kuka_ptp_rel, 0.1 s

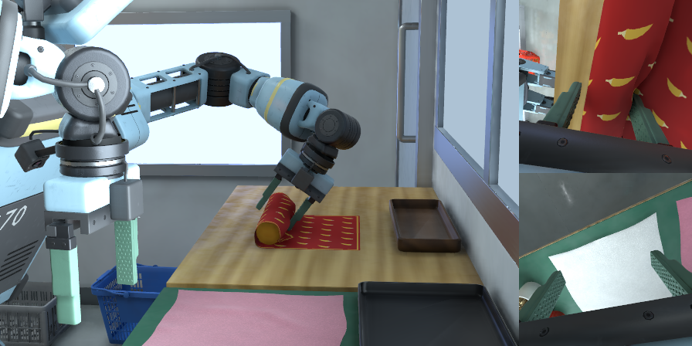R joints 11 124 26 116 118 -76 37, 439 -362 137, 0 0 -100, 0 100 0, 110. L joints -30 117 49 94 121 -102 -56, 402 423 34, -57 -10 -81, 80 14 -58, 60. Torso joints 300. Base. Camera 813 -1035 391, -29 94 -18, 96 29 -1

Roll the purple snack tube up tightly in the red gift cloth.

R: PTP_REL {A1 0.13, A2 -0.13, A3 -0.07, A4 0.07, A5 -0.05, A6 -0.05, A7 -0.01}
L: PTP_REL {A1 0.39, A2 -0.11, A3 0.09, A4 0.24, A5 -0.39, A6 0.27, A7 0.20}
L: GRIP(65.5)
